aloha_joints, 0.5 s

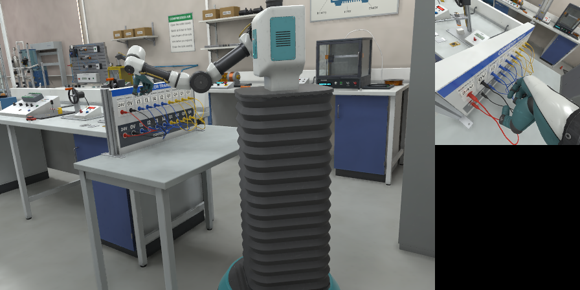R joints 51 0 63 -39 -111 109, 585 -341 1073, 30 -6 -95, -46 -88 -9, 9, tips 18 30 106, 18 64 108, 6 44 75, -10 40 66, -21 39 60. Torso joints 432. Base. Camera 337 1447 1256, -6 -97 -25, -100 8 -6
[0.885, -0.004, 1.096, -0.674, -1.936, 1.909, 0.09, 0.018, 0.030, 0.106, 0.018, 0.064, 0.108, 0.006, 0.044, 0.075, -0.010, 0.040, 0.066, -0.021, 0.039, 0.060, 0.432, 0.000, 0.000, 0.000]

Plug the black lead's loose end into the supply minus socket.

[1.063, -0.079, 0.814, -0.608, -1.908, 2.257, 0.09, 0.018, 0.030, 0.106, 0.017, 0.064, 0.108, 0.006, 0.044, 0.075, -0.010, 0.040, 0.066, -0.022, 0.039, 0.059, 0.432, 0.000, 0.000, 0.000]
